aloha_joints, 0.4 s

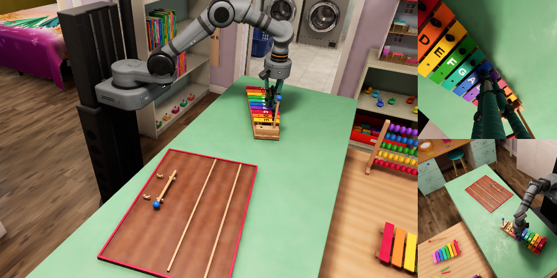R joints -9 -17 42 73 -22 76 -107, 616 220 56, 1 0 -100, 93 37 0, 21. Torso joints 703. Base. Camera 874 -888 665, -36 73 -58, 89 46 2
[-0.163, -0.291, 0.737, 1.278, -0.375, 1.324, -1.870, 0.16, 0.703, 0.000, 0.000, 0.000]

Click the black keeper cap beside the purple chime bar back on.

[-0.174, -0.277, 0.731, 1.221, -0.403, 1.402, -1.902, 0.16, 0.703, 0.000, 0.000, 0.000]
